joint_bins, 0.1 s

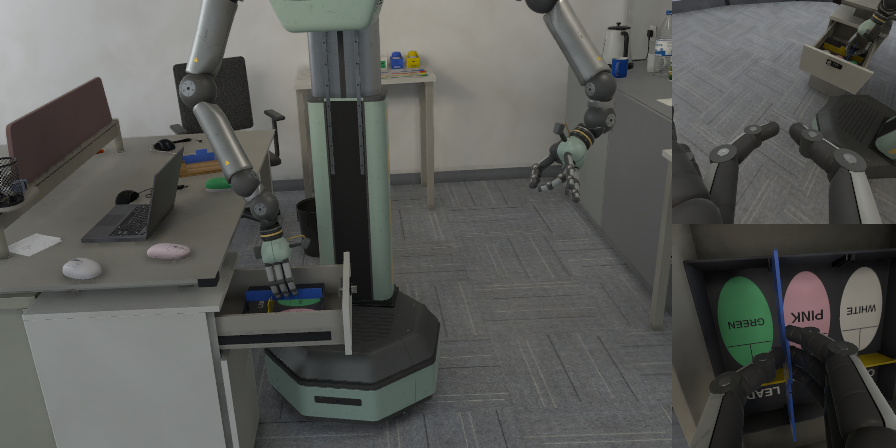R joints 16 23 -80 61 -15 -26 80, 309 -108 59, 13 20 -97, 97 16 17, 0, tips 0 -6 143, 23 8 147, 0 8 147, -23 8 146. L joints -50 62 4 66 -35 56 94, 210 537 326, 53 -63 -57, -77 -64 0, 10, tips 0 15 145, 23 -102 129, 0 -12 147, -23 -101 131. Torso joints 809. Base. Camera 1894 414 912, -90 -21 -38, -20 98 -6

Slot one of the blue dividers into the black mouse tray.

128 128 128 128 128 128 128 0 128 128 128 128 128 128 128 128 128 128 128 128 128 128 128 128 128 128 128 20 128 128 128 128 128 128 128 128 128 128 128 128 128 128 128 128
